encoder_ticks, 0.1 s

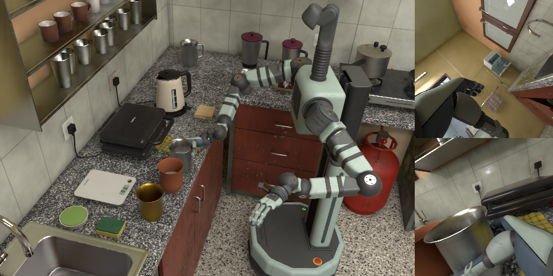R joints 75 11 64 79 -18 48 -10, 625 94 71, 48 81 -34, 86 -50 1, 81, tips 13 -14 102, 16 81 107, 3 80 107, -12 78 103. L joints 120 125 44 127 -42 55 -133, 357 617 208, 44 62 -65, -37 -53 -76, 81, tips 13 10 103, 18 -89 104, 3 -90 105, -11 -90 102. Torso joints 728. Camera 528 1511 1220, -1 -80 -60, -100 0 1
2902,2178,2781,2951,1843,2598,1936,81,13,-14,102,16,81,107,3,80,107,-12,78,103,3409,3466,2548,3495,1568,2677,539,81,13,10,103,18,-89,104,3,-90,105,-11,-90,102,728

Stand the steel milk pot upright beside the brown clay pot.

2898,2178,2782,2947,1853,2594,1938,68,14,28,106,16,61,109,3,65,106,-11,72,103,3410,3464,2547,3493,1568,2677,540,81,13,10,103,18,-89,104,3,-89,105,-11,-90,102,728
